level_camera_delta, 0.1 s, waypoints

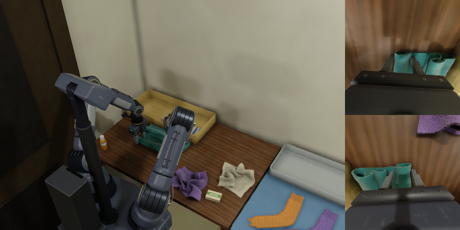R -62 1359 1357, 0 100 0, -57 0 -82, 46. L -254 1360 1492, -1 100 0, 57 0 82, 46. Base. Camera 1376, -3 63 78, 100 5 0

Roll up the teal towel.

R499502500500500499490 L500502500499500499490 B500500500
